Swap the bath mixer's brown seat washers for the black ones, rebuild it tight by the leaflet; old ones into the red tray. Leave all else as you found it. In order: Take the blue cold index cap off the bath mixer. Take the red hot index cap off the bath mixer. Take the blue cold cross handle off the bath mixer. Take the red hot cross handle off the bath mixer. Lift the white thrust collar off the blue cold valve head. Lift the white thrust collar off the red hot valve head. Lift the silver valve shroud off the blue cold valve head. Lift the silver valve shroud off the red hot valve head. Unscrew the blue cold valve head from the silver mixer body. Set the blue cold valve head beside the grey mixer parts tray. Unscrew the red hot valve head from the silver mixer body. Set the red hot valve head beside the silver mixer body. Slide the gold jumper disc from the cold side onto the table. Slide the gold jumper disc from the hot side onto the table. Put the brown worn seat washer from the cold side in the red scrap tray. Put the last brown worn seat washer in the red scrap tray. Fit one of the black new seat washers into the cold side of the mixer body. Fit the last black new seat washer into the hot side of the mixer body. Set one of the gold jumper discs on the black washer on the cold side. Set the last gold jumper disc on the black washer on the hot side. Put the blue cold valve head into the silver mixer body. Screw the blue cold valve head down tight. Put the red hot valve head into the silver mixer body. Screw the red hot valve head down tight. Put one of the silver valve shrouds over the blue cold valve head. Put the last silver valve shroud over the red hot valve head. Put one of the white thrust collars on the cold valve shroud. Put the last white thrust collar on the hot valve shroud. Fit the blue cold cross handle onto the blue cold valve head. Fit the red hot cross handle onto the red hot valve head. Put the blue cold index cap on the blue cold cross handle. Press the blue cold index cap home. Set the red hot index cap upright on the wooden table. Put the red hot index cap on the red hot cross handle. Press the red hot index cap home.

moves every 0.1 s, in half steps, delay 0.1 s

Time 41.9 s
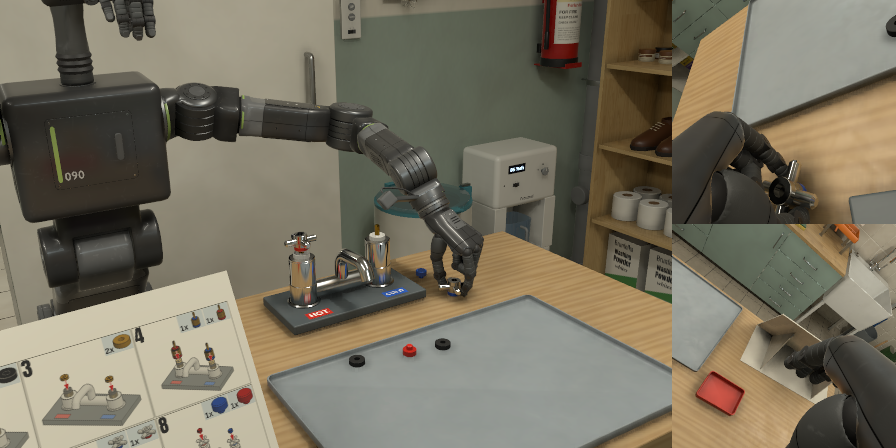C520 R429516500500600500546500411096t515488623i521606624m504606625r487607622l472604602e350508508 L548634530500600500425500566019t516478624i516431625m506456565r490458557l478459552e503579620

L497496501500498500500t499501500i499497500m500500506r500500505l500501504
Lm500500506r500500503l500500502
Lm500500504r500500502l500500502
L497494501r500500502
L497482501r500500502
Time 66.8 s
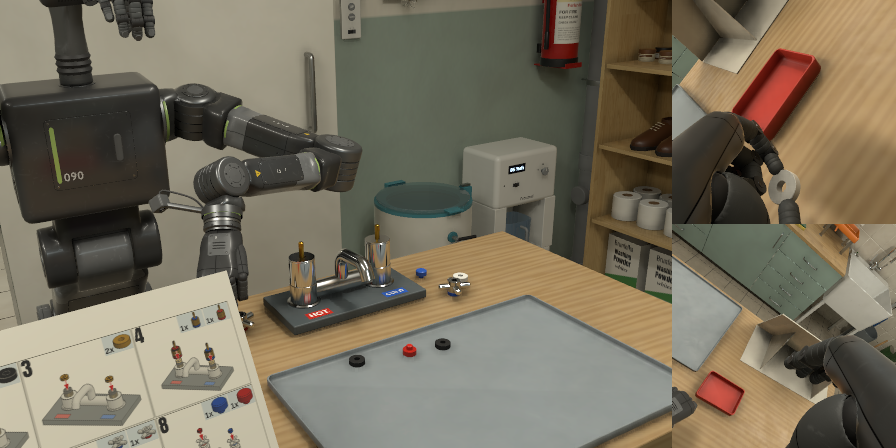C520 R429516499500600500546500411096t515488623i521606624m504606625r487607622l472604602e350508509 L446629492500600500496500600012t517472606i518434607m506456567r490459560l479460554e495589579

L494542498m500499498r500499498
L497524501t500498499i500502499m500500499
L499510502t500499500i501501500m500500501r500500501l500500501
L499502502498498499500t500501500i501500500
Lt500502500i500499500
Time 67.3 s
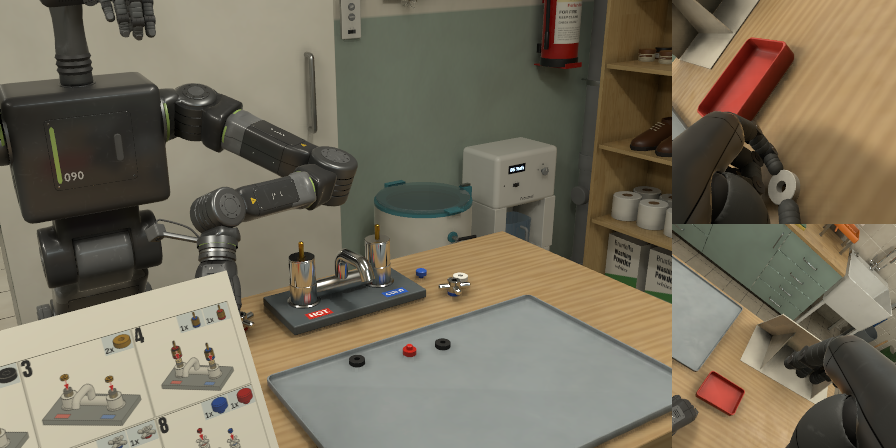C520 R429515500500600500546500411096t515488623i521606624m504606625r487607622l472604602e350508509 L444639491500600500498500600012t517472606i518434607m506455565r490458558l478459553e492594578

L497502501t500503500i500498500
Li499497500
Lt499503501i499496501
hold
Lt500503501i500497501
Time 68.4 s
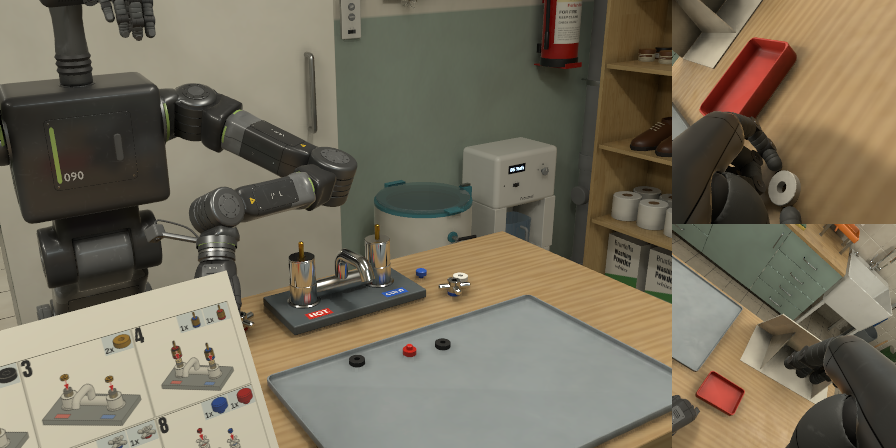C520 R429516499500600500546500411096t515488623i521606624m504606625r487607622l472604602e350508509 L444639491500600499496501600021t517478607i518429608m506455566r490458559l478459553e492595578

L499430502t501496499i500504499m500501507r500502506l501502505
L499406502t500499500i500501500e509452487
L502392504t500499500m500500502r500500502l500500502e508440484
L512392510502496501500
L533412522502490501500
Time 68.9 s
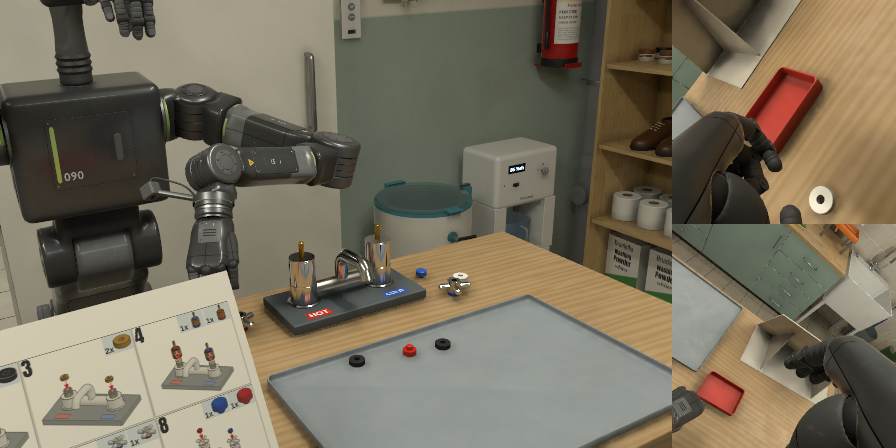C520 R429515500500600500546500411096t515488623i521606624m504606625r487607622l472604602e350508509 L445618492500600499496501600018t517477607i517430608m506457574r490460566l479461559e494586576

L555436536500484500500
L575462549501478498500
L589476558501474498500
L594484561500472500500
L595488562500472500500
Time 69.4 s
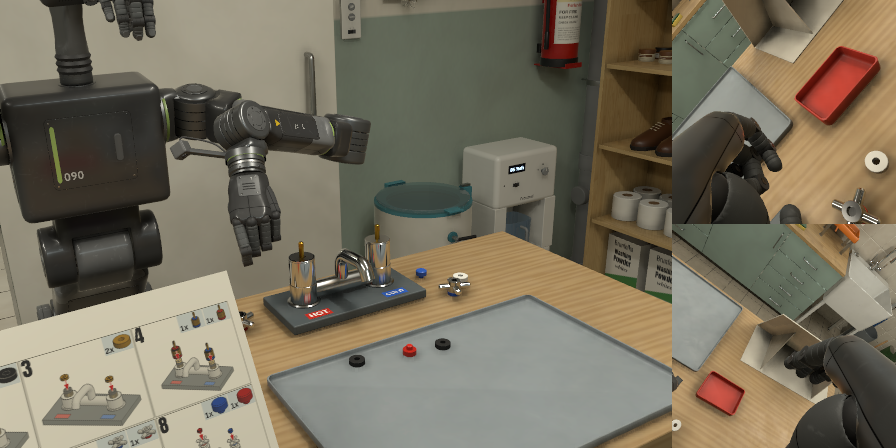C520 R429516500500600500546500411096t515488623i521606624m504606625r487607622l472604602e350508509 L463606503500600499478501598018t517476607i517430608m506457574r490460566l479461560e500578588

L595488560500472500500
L595486560500472500500e513478590
L596486561503472499500
L594486561503472499500
L594488561500472500500
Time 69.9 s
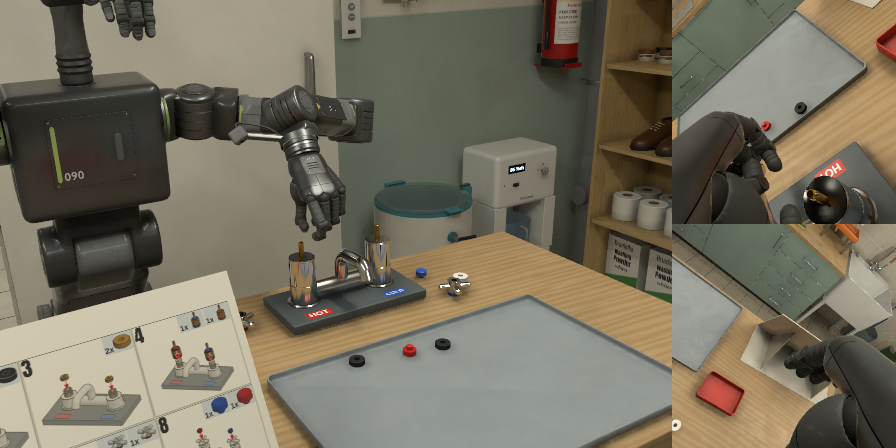C520 R429515500500600500546500411096t515488623i521606624m504606625r487607622l472604602e350508508 L488603519500600500454500589018t517476607i517430608m506457574r490460566l479461560e504574611

L594486561500474500500
L589488558501474498500
L577488550501478498500
L557490537500484500500
L533492522500490500500
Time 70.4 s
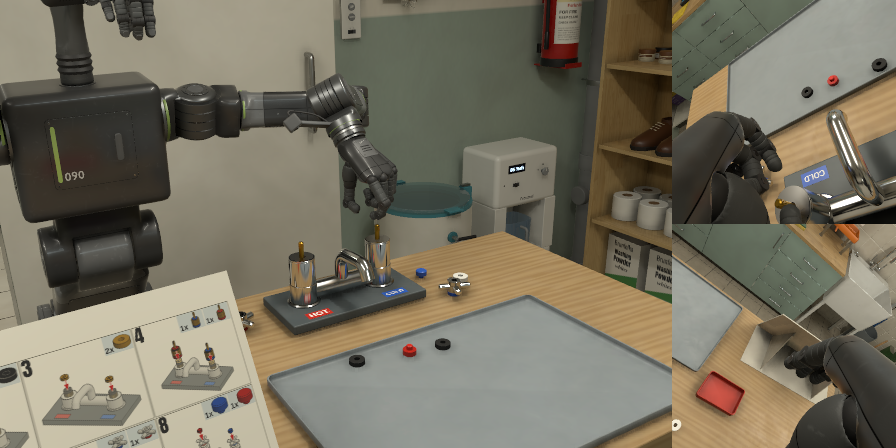C520 R429515500500600500546500411096t515488623i521606624m504606625r487607622l472604602e350508508 L510601534500600500436500577018t517476607i517430608m506457574r490460566l479461560e503570629

L515496510501494498500
hold
hold
hold
Lt500501502i499498504m500500502
Lt501508510i500489512m499498515
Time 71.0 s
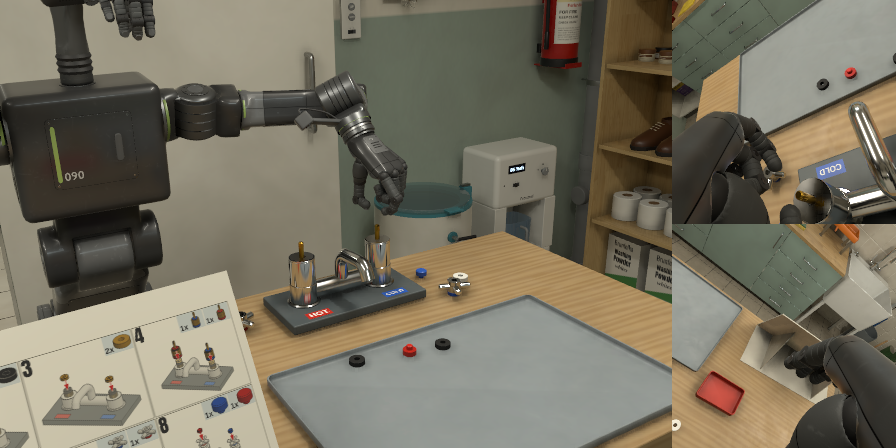C520 R429515500500600500546500411096t515488623i521606624m504606625r487607622l472604602e350508508 L514600536500600500433500574018t517476607i517430608m506457574r490460566l479461560e502570631

Lt500519517i502476517m498483537
Lt500529514i503471511m500451546
Lt498526506i505479503m501443532
Li505491499m502462511
Lt498506498i504497499m501481500
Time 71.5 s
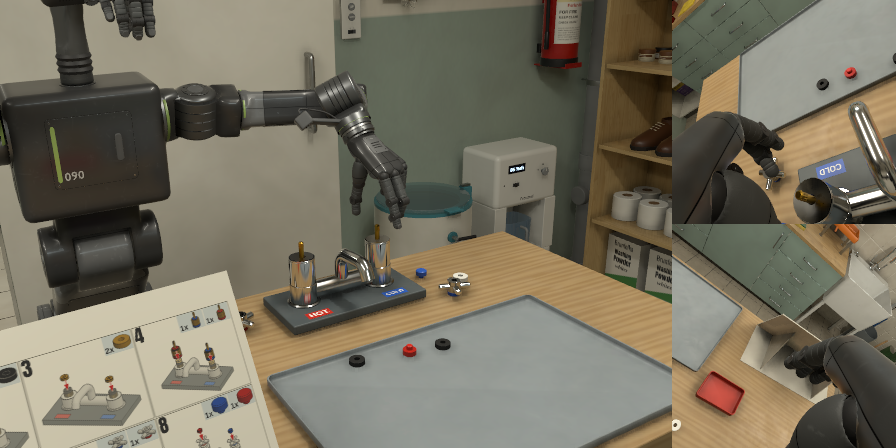C520 R429515500500600500546500411096t515488623i521606624m504606625r487607622l472604602e350508508 L514600536500600500433500574086t517506625i520397625m505413625r490460566l479461560e502570631

Lm500492499
hold
L497498501t500493502i500502501m500503500
L497502501t500487501i500508500m500510500
L497506501t500484501i500511500m500512500
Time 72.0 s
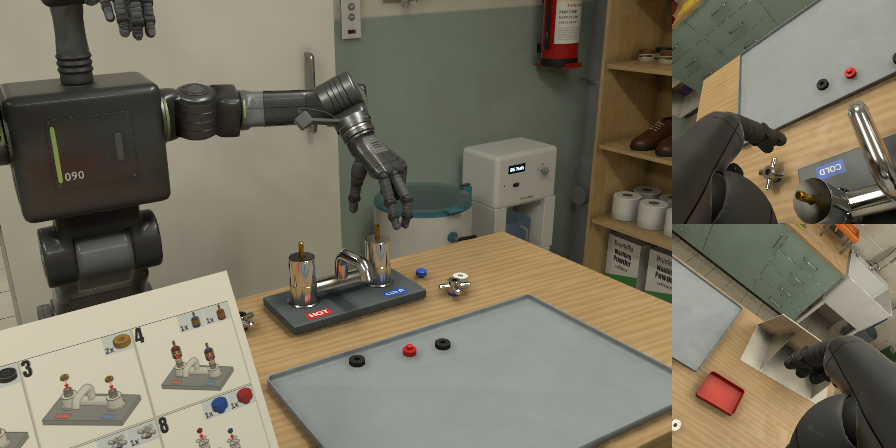C520 R429515500500600500546500411096t515488623i521606624m504606625r487607622l472604602e350508508 L514600536500600500433500574096t515510623i523397625m506395625r490460566l479461560e502570631

L499512502t500489500i500510499m500512500
L499516502t500489500i500510500m500512500
L498522499t500495500i500510500m500512500
L498528499t500495500i500505500m500505500
L500532500t500501500i501500500m501500500
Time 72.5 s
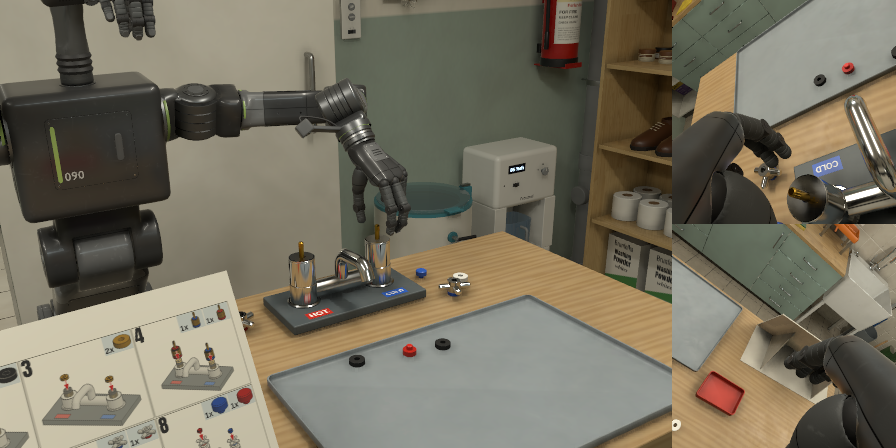C520 R429515500500600500546500411096t515488623i521606624m504606625r487607622l472604602e350508508 L514605536500600500433500574061t515490624i523415625m506415625r490460566l479461560e502570632

L499530502t500494500i500502500m500502500r500500499l500500499
L497526501t500499500r499500500l500501500
L497522501t500495500i500503500l500500499
L497514501t500501500i500501500l501500500
L497508501t500498500i500503500m500503500
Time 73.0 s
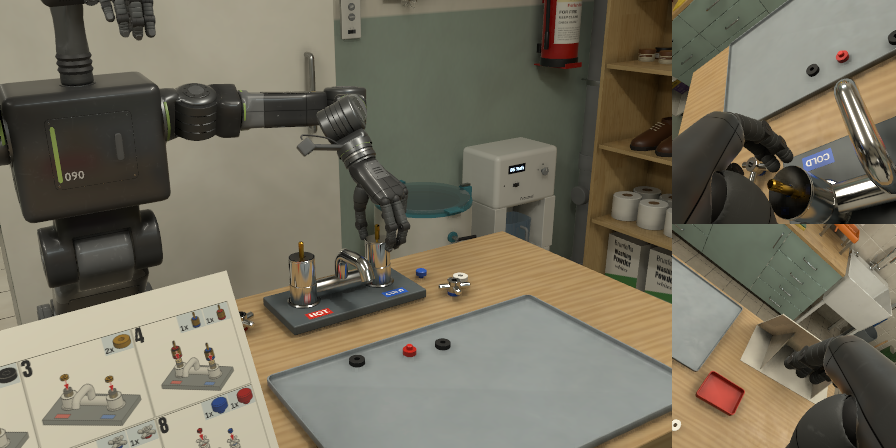C520 R429515500500600500546500411096t515488623i521606624m504606625r487607622l472604602e350508508 L514612536500600500433500574053t515487625i523418625m506419625r490460566l479461559e501571633

Lt500494500i500508500m500508500r501500500
L498498499500498500500t500489500i500512500m500512500
Lt500489500i500512500m500512500
Lt500500499i500501500m500500499
L497498501t500491498i499502499m500501498r500500499l500500499
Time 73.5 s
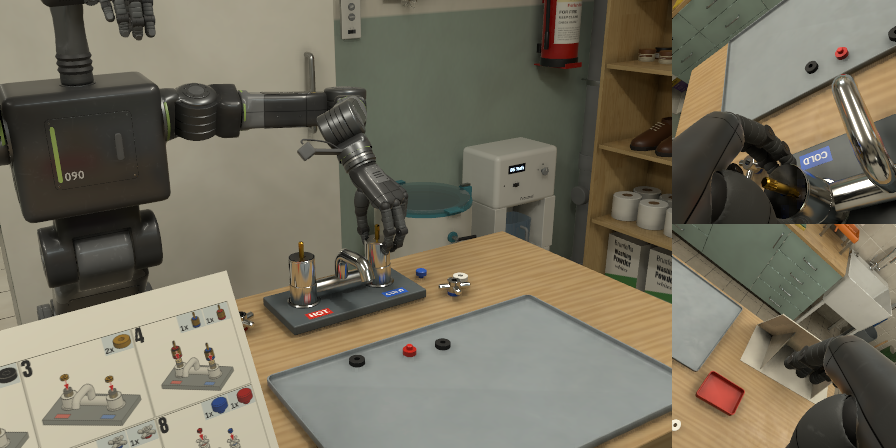C520 R429515500500600500546500411096t515488623i521606624m504606625r487607622l472604602e350508508 L514614536500600500433500574039t515482625i524427626m506428626r490460566l479461559e501571633

Lt501482496i499506498m500505497r500500497l500500497
Lt502478495i499510497m500509497
L497496501r500500497l501500497
L497490501t502479495i498512497m500511497r500500497
L497482501i498512498l500500498
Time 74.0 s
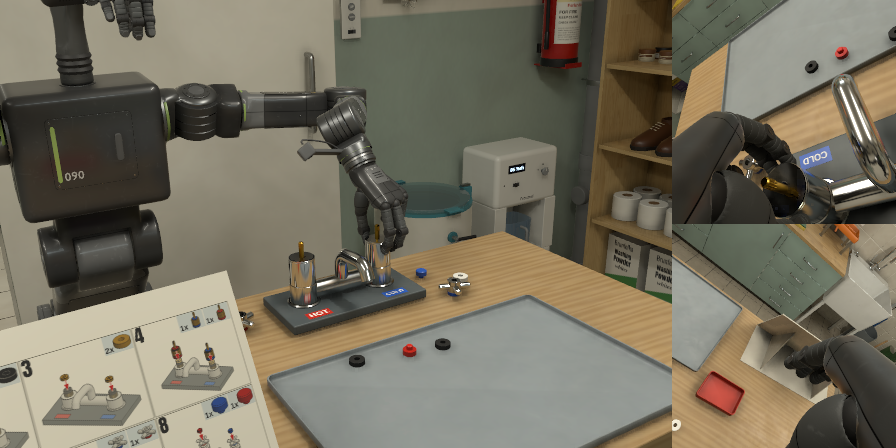C520 R429515500500600500546500411096t515488623i521606624m504606625r487607622l472604602e350508508 L514614536500600500433500574037t515479624i524427625m506427625r491460563l479461556e501571633

L497472501r499500497l500500498
L497464501
L497452501r500499497l500499498
L497442501
L497438501
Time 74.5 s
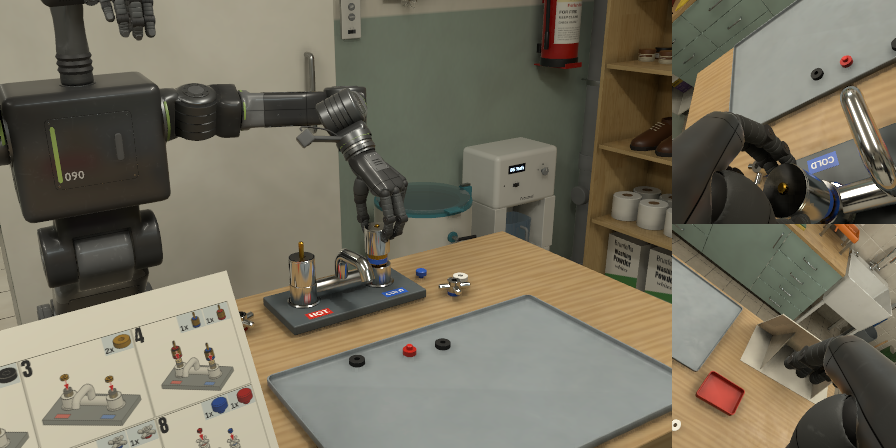C520 R429515500500600500546500411096t515488623i521606624m504606625r487607622l472604602e350508508 L514607536500600500433500574037t515480624i524427625m506428625r490460559l479461553e502570632

L498440499r499499499l500499499
L498452499e503488495
L497466501
L497480501r500499499l500499499
L497490501
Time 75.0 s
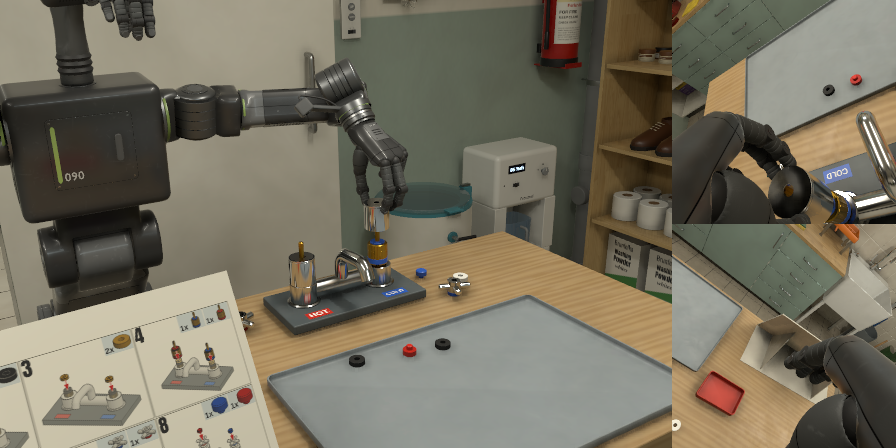C520 R429516500500600500546500411096t515488623i521606624m504606625r487607622l472604602e350508508 L514594536500600500433500574037t515480624i524427625m506428625r490459557l478459552e502568630

hold
hold
hold
L502492494
L505488484500502500500
L515500467500504500500
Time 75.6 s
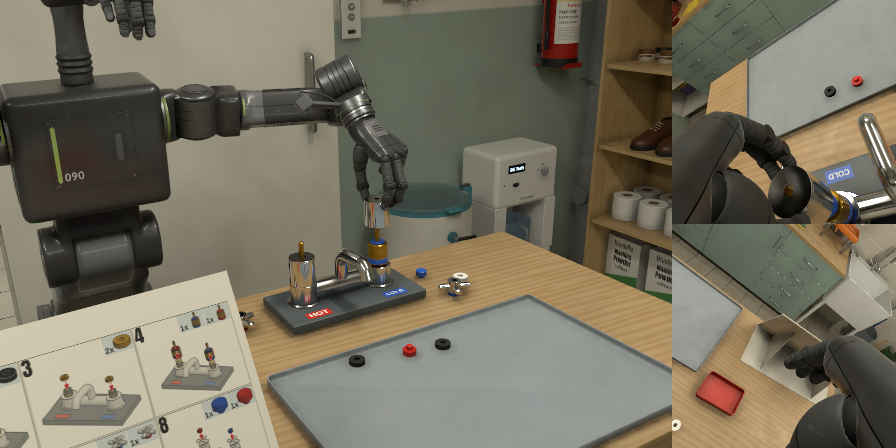C520 R429515500500600500546500411096t515488623i521606624m504606625r487607622l472604602e350508508 L514593536500600500433500574037t515480624i524427625m506428625r490458556l478458551e503568629

L524522449500506500500
L532542433498506499500
L538554424498506499500
L538564424499508497500
L534570429499508497500
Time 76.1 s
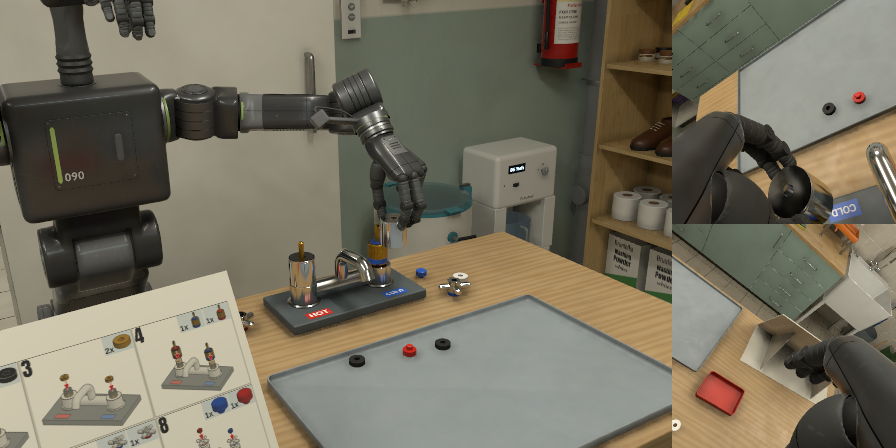C520 R429516500500600500546500411096t515488623i521606624m504606625r487607622l472604602e350508508 L522600522499600500436500577037t515480624i524427625m506428625r490458556l478458551e504572617

L526582445
L516588465498502499500
L507582483
L501564496
L497544501
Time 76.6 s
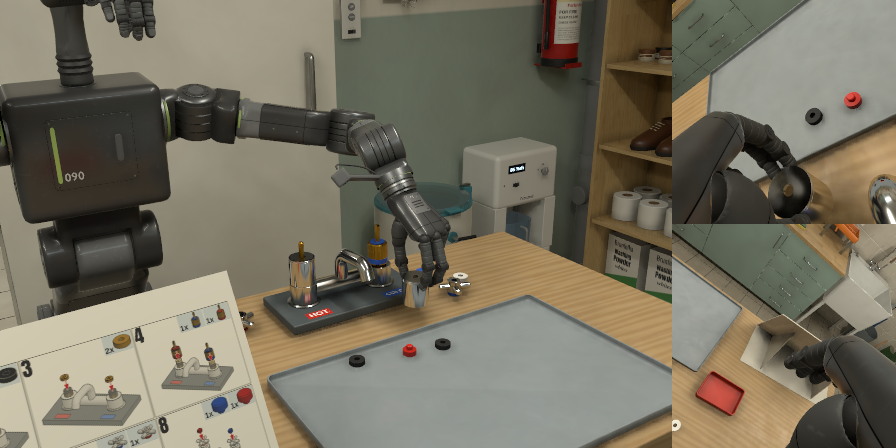C520 R429516499500600500546500411096t515488623i521606624m504606625r487607622l472604602e350508508 L529621510500600500439500579037t515480624i524427625m506428625r490458556l478458551e504580607

L497526501t502484497i499509499m500507499r500499500
L497512501t501494500i500503500m500502500
Lt500501500i500499500m500499500r500501500
Li500499500m500499500r500501500
Lt500501500i499498500m500498500
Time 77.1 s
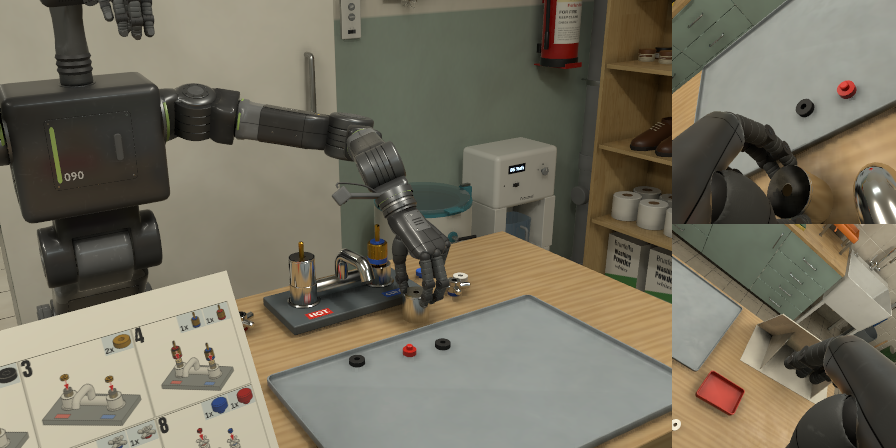C520 R428515500500600500546500411096t515488623i521606624m504606625r487607622l472604602e350508508 L529627510500600499439501579039t516481625i524426626m506427625r490458556l478458551e503582608

Lt500502500i500498500m500498500
Lt500505500i500494500m500494500r500500501l500501501
Lt500506500i500494500m500493500r500502503
Lt500504500r500501506l501502505
L497496501l501501504
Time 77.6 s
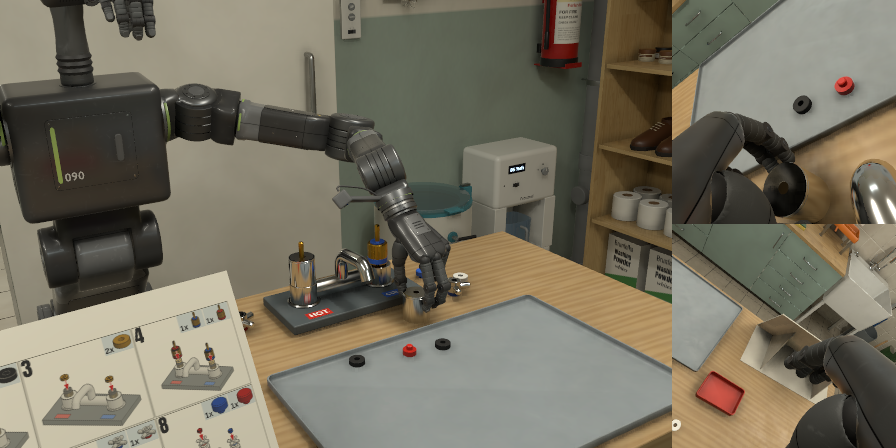C520 R429515500500600500546500411096t515488623i521606624m504606625r487607622l472604602e350508508 L529628510500600500439500579050t515486624i524420626m506421625r490459558l478459552e503582608

L497486501r500500503
L497472501r500500502l501501503
L497446501r500500502e504478498
L496422502r500500502l500501502
L486410503r500500502l500500502
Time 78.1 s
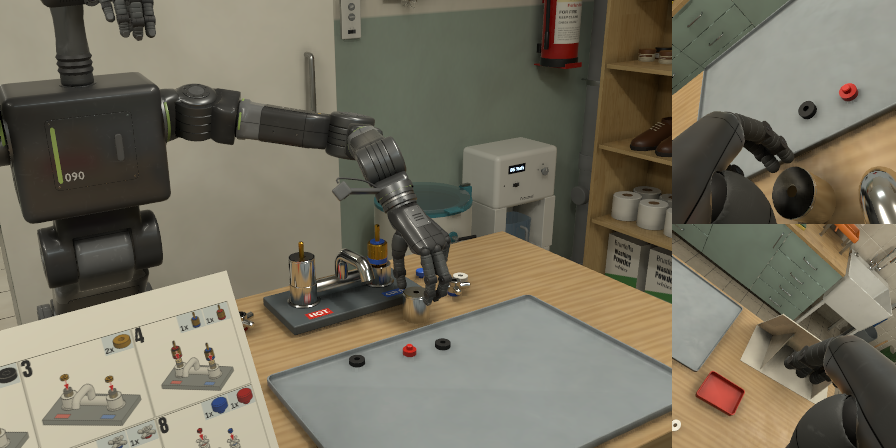C520 R429516500500600500546500411096t515488623i521606624m504606625r487607622l472604602e350508508 L529623510500600499439500579054t515488624i524419626m506419625r490460564l479461557e503580607

L470414506500504500500
L446432510500508500500
L422454516500512500500
L403474520502514501500
L393486521502516501500
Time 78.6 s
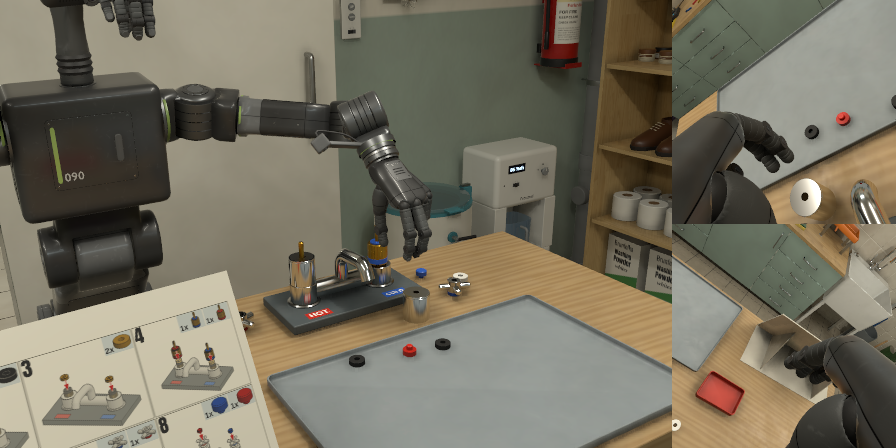C520 R429516500500600500546500411096t515488623i521606624m504606625r487607622l472604602e350508508 L519605511500600499443501582054t515488624i524419626m506419625r490460566l479461559e504575609

L389492520500516500500
L388494522500518500500e500494507
L393496521502516501500e501494503
L404502519502514501500
L427510512502512501500
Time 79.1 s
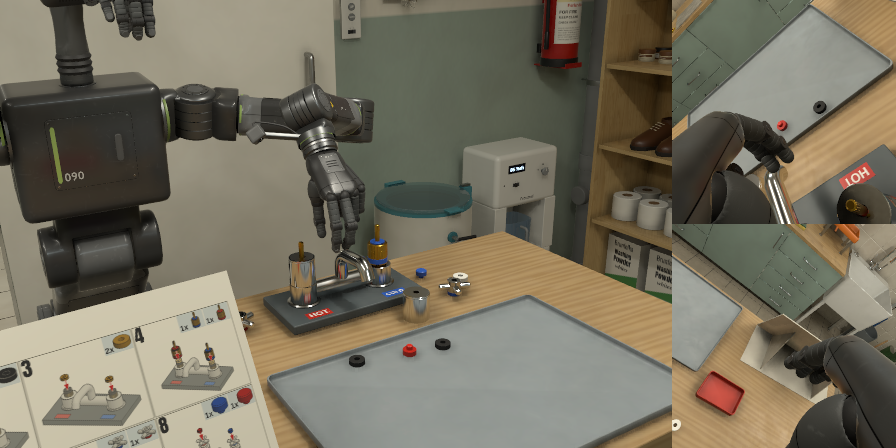C520 R429515500500600500547500411096t515488623i521606624m504606625r487607622l472604602e350508508 L491603516501600499455501590054t515488624i524419626m506419625r490460566l479461559e504574611

L457518508
L481514504
hold
hold
L497498501
